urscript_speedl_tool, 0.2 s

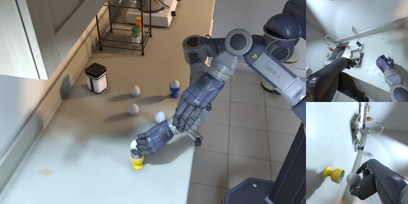R -53 838 711, -78 54 32, -40 -5 -91, 24, tips 16 20 124, 15 73 125, 6 45 63, -10 43 56, -22 42 51. L 114 622 640, 0 100 0, 84 0 55, 96, tips 15 12 123, 21 -106 124, 4 -106 125, -13 -107 122, -28 -104 102. Camera 952, 0 67 75, 100 0 0

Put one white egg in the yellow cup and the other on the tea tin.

speedl(in_tool([0.019, 0.003, 0.011, -0.03, -0.12, -0.19]), a=5) # right
rq_move(232) # right
set_thumb([0.000, 0.000, 0.000]) # right
set_index([0.000, 0.000, 0.000]) # right
set_middle([0.000, 0.000, 0.000]) # right
set_ring([0.000, 0.000, 0.000]) # right
set_little([0.000, 0.000, 0.000]) # right
speedl(in_tool([0.000, 0.000, 0.000, 0.00, 0.00, 0.00]), a=5) # left
rq_move(0) # left
set_thumb([0.000, 0.000, 0.000]) # left
set_index([0.000, 0.000, 0.000]) # left
set_middle([0.000, 0.000, 0.000]) # left
set_ring([0.000, 0.000, 0.000]) # left
set_little([0.000, 0.000, 0.000]) # left
